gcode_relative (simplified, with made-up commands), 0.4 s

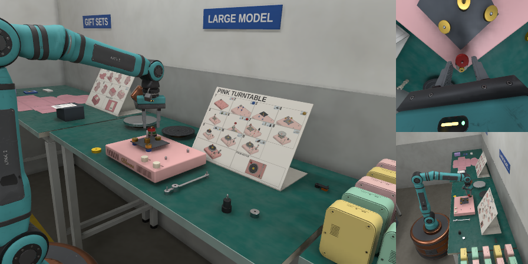R 413 430 108, 0 0 -100, -97 -24 0, 44. Base. Camera 579 -756 460, 2 95 -30, 100 -1 3

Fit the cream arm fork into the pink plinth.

G91 G1 X47.2 Y46.4 Z27.5 A-2.7 B-1.1 C16.0 S41.4
